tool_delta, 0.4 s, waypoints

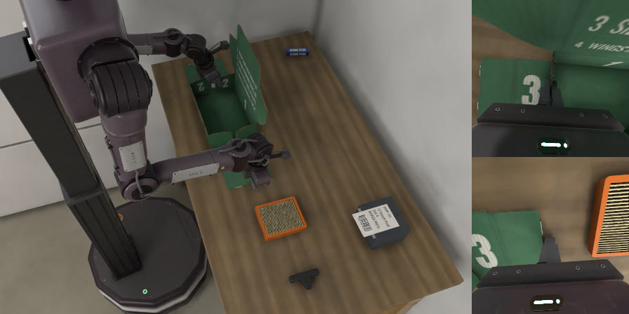R 66 1223 731, 0 100 -1, 31 -1 -95, 0. L -59 1182 1147, 36 93 12, 31 1 -95, 2. Base. Camera 1235, 0 82 57, 100 0 0

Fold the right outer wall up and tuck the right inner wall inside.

R500489490504505499500 L498501505500498501498 B500500500
